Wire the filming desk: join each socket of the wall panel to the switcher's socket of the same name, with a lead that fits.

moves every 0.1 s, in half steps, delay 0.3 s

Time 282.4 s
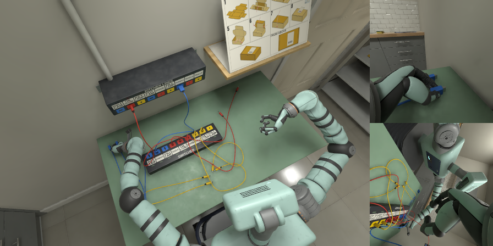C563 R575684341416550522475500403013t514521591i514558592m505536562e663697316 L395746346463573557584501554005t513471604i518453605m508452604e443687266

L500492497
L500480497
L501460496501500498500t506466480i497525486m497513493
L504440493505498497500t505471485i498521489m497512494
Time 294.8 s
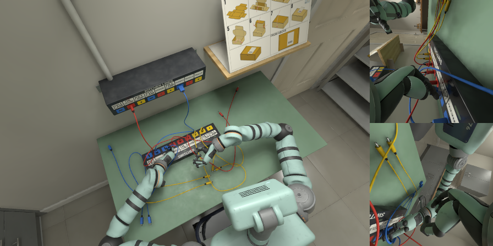C563 R508706316416550522474500403013t514521591i514558592m505536562e619707340 L471733326474573563418518445000t503455600i515479594m503441611e424702223

R603464539 L494456485494520545500
R603464539 L488456495494524547500t511472479
R603464539 L482458500494524547500
R604464538 L479462503494524547500t508476484i499504497m502536481
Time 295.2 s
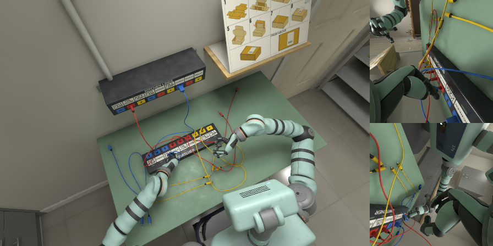C563 R531698325416550522474500403013t514521591i514558592m505536562e640704333 L472724318464567565412499453000t502455599i515479594m503441611e424692221

R604464538 L476466506493526546500t506482490i500501500m501534483
R598464535e545478459 L474468509491526545500t505486493i500499501m501532485
R591468532e534482466 L468470513491526545500t504490496i500497502m501530487
R575474526e526484472 L467474514491528545500t505488495i499500500m499528488
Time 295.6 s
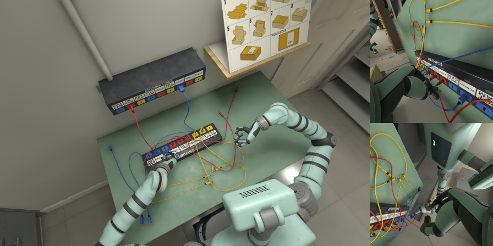C563 R554690334416550522475500403013t514521591i514558592m505536562e656699323 L468716319455556570411464471000t501455599i515478595m503441611e426686225

R550482518e512488486 L466476516491530545500i500498501m499524489
R529486509e505496494 L463476519488530545500t507484494m499522490
R514492502 L460480519488530545500m497520491
L459484521488530545500t510480491i500502499m497522490
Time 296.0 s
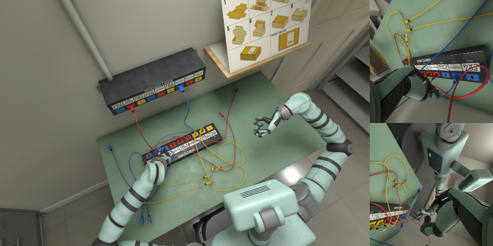C563 R572684341416550522475500403013t514521591i514558592m505536562e663695316 L461710322453545576425434493000t497459600i515475597m506446611e427681229

L457486524485532545500t512476488i500505497m498524489
L457488526485534545500t521470483i499507495m500528486
L457492526484534547500t522469480i499509493m496528485
L454496527481534547500t523467476i498511490m500531482
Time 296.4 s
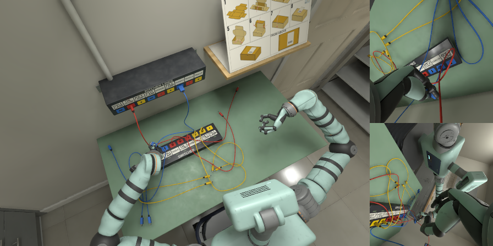C563 R574683342416550522475500403013t514521591i514558592m505536562e663695315 L452706328458538583453413516000t496458599i515476597m508447610e429677234

L453500528479536547500
L451504530477538549500t517469476m501536481
L450508531476538550500t515470477i499507494
L452514533473536551500e522486539
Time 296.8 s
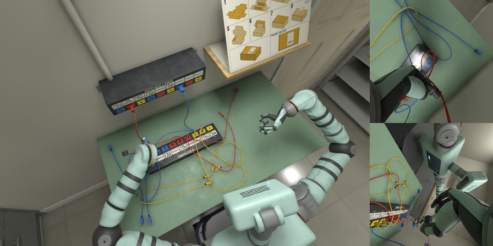C563 R574683342416550522475500403013t514521591i514558592m505536562e663695315 L442705334468538587492407537000t503454599i515478595m504441612e432674239

L453520531470536551500e524488543
L454526530468536551500e524494543
L457534529466534550500
L460540529463534550500
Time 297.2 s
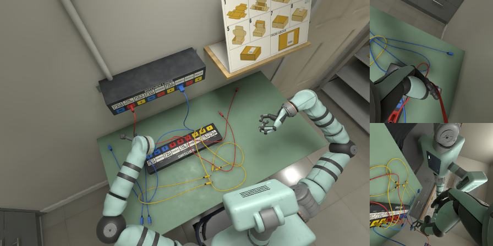C563 R574684342416550522475500403013t514521591i514558592m505536562e663695315 L431708342478546586537423551000t505454599i515479594m502440612e436671247

L465548526463532550500
L471556522463528547500
L475566518464524543500
L481570513470518535500
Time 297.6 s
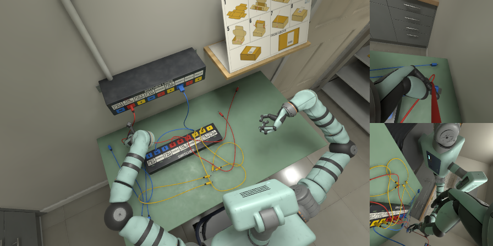C563 R574683342416550522475500403013t514521591i514558592m505536562e663695315 L422717348480562576575459553000t505454599i515479594m502440612e441672256

L489570507482512524500
L493562502491506514500
L496542499496502505500
L500522497
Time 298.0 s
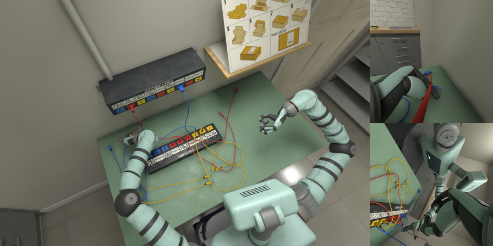C563 R574684342416550522475500403013t514521591i514557592m505536562e663695315 L417732352472572563589496545000t505454599i515479594m502440612e445678265

hold
L500500497
hold
hold
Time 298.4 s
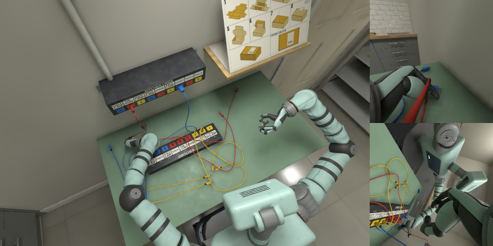C563 R574683342416550522475500403013t514521591i514558592m505536562e663695315 L416740352471573561590500543000t505454599i515479594m502440612e445682267

hold
hold
R498498496
R497498495
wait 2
L506500502
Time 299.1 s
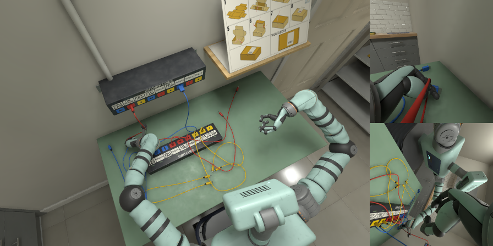C563 R574684342416550522475500403013t514521591i514558592m505536562e663695315 L416740352471573562590499543000t505454599i515479594m502440612e445682267

L516502506
L528502510500502503500
L532504514
L531508513
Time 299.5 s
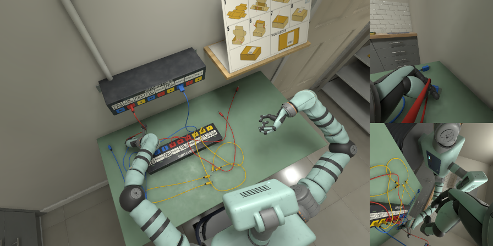C563 R574684342416550522475500403013t514521591i514558592m505536562e663695315 L417741353471573562590499543000t505454599i515479594m502440612e446682268

L524512509
L512514505
L503512500
hold
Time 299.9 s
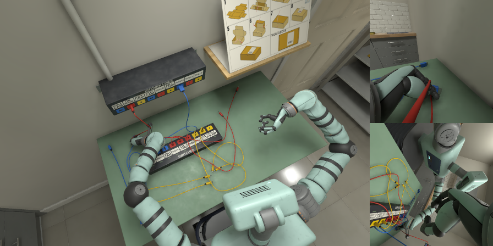C563 R574684342416550522475500403013t514521591i514558592m505536562e663695315 L424742356471573562591500542000t505454599i515479594m502440612e450683271

hold
hold
hold
L498498499500500500500
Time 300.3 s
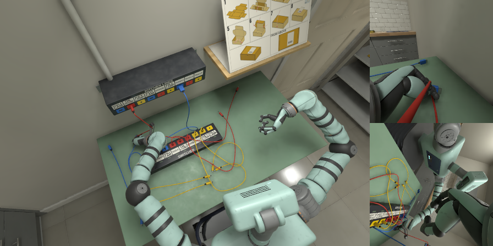C563 R574684341416550522475500403013t514521591i514558592m505536562e663695315 L425743356472573562591499542000t505454599i515479594m502440612e450684271

hold
hold
hold
hold
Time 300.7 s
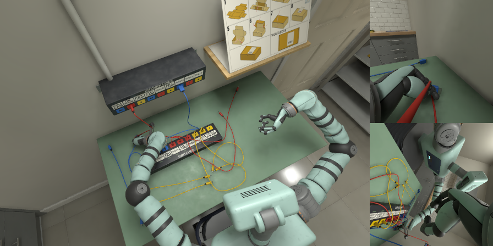C563 R574684342416550522475500403013t514521591i514558592m505536562e663695315 L425743357474574562591497542000t505454599i515479594m502440612e449684271

L500498497500500500500
hold
hold
hold
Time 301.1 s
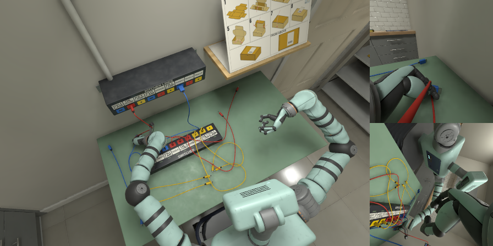C563 R574684342416550522475500403013t514521591i514557592m505536562e663695315 L425743357474574562591497542000t505454599i515479594m502440612e449684271

L500496497500500500500
hold
hold
hold
Lt514471477i499506495m503533484
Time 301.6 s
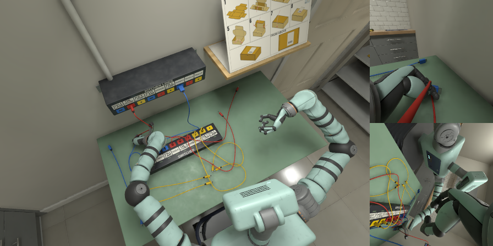C563 R574684342416550522475500403013t514521591i514557592m505536562e663695315 L425743357474574562591496542000t505454599i515479594m502440612e449683271

Lt511483489i501496503m502526489
Lt507510503i503473511m501509493
Lt506530505i503461512m501496494
Lt506535505i502457509m501493494
Lt506531502i501466502m501491495
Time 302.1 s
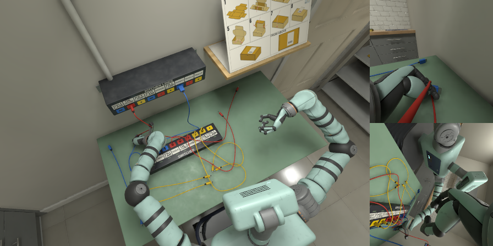C563 R574684342416550522475500403013t514521591i514558592m505536562e663695315 L425743357474574562591496542000t505454599i516478595m502440612e449683271

Lt503514500i500473498m502497496
Lt501503500i499477498m502503497
Lt500498500i498480499m503507498
Lm503510498
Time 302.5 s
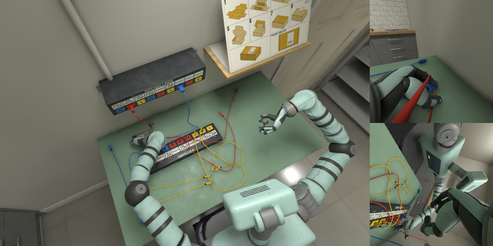C563 R574684342416550522475500403013t514521591i514558592m505536562e663695315 L425743357474574562591496542040t512487604i519441604m502428605e449683271

Li496486500m503512499
Lm503513499
Li495488500m504514499
Li494490500m504514499
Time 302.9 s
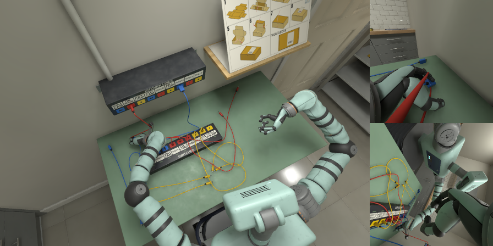C563 R574684342416550522475500403013t514521591i514558592m505536562e663695315 L425743357475574562591495542046t513487604i520432604m502426604e449683271

Li494492500m504514499
Li493492500m504514499
Li493493500m504514499
Li493494499m504513498
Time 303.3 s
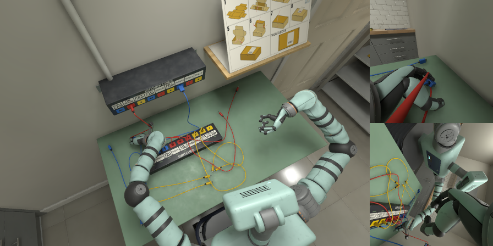C563 R574684342416550522475500403013t514521591i514558592m505536562e663695315 L425743357475574563591495542044t513487604i520430605m502430604e449683271

Li492495499m504512498
Li492497499
Li495501499m502500501
Li498503500m501496502
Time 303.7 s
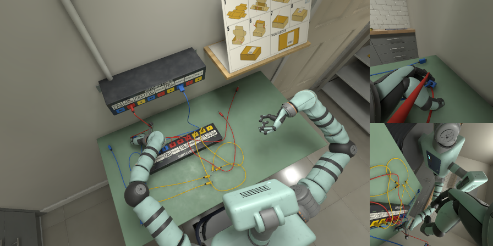C563 R574684342416550522475500403013t514521591i514558592m505536562e663695315 L425743357475574563591495542040t513487604i519427606m503442604e449683270

Li499505499m501493502
Li500506500m501491502
Li500507500m501488503
Li500509500m501486503
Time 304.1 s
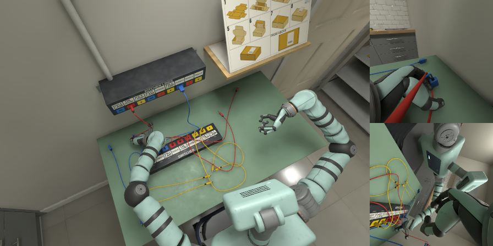C563 R574684342416550522475500403013t514521591i514558592m505536562e663695315 L425743357475574562591495542038t513487604i514427605m505446603e449683271

Li500511500m500485503
Li500513499m500483502
Li500514499m501482502
Li500516499m500480502
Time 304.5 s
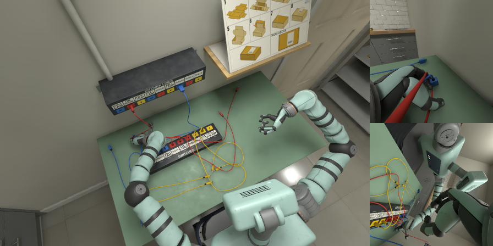C563 R574684342416550522475500403013t514521591i514558592m505536562e663695315 L425743357475574562591495542039t513487604i515426605m505444604e449683271

Li499517499m500479503
Li498519498m500479502
Li497519498m501480502
Li496517497m502483501
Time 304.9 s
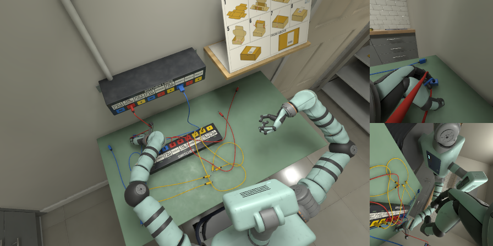C563 R574684342416550522475500403013t514521591i514558592m505536562e663695315 L425743357475574562591496542041t513487604i519427605m504441604e449683271

Lm503489501
Lt500499500m502492499
Lt500493499i501499501m501502499
Lt501487498i501501501m500506499
